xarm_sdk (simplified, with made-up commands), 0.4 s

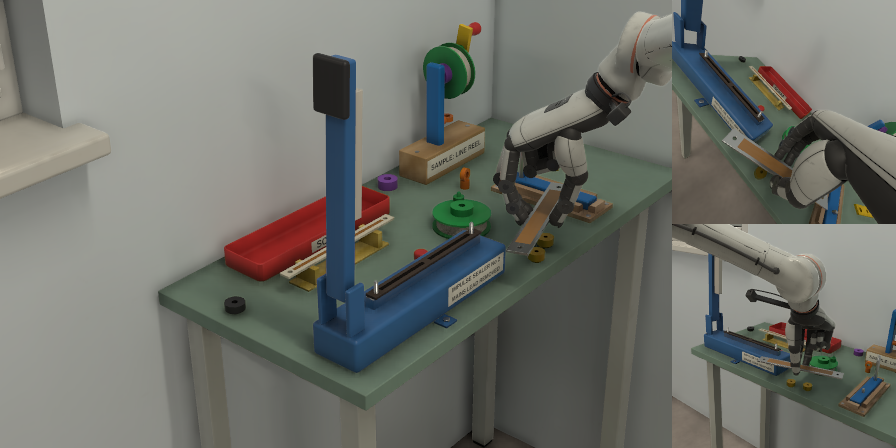R 407 -426 71, 0 1 -100, 100 2 0, 26, tips 21 42 176, 33 90 178, 8 90 178, -15 61 80, -31 59 72. Camera 23 1018 831, 40 -79 -46, -90 -43 -4
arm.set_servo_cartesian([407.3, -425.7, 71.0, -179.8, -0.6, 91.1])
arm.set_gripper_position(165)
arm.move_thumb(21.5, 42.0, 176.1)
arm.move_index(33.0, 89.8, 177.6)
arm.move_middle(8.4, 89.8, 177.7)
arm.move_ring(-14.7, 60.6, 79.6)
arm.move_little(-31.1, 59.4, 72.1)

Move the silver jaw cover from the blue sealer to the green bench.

arm.set_servo_cartesian([405.5, -428.9, 30.6, -179.6, -0.2, 91.2])
arm.set_gripper_position(72)
arm.move_thumb(22.8, 61.8, 170.2)
arm.move_index(31.8, 80.0, 174.7)
arm.move_middle(8.1, 80.2, 174.0)
arm.move_ring(-14.3, 60.5, 79.0)
arm.move_little(-30.4, 59.4, 72.1)
